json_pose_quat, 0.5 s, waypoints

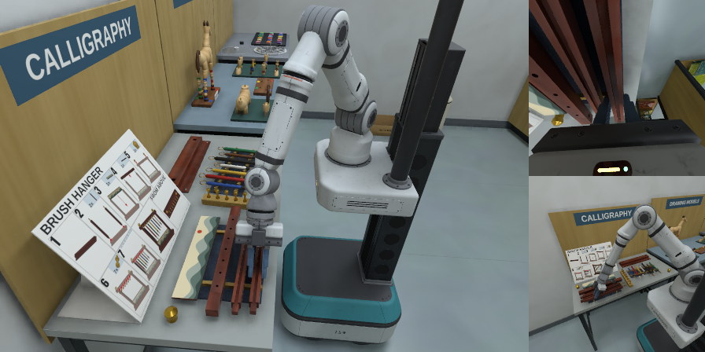R 333 512 41, -1 49 -87, -100 -1 0, 21. Base. Camera 286 1047 687, 6 -83 -56, -100 -8 2
{"arm": {"position": [0.333, 0.512, 0.041], "rotation": [0.180, -0.687, 0.680, 0.182], "gripper": 0.021}, "base": [0.000, 0.000, 0.000]}

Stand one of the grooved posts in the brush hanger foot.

{"arm": {"position": [0.379, 0.466, 0.089], "rotation": [0.162, -0.697, 0.676, 0.175], "gripper": 0.000}, "base": [0.000, 0.000, -0.001]}
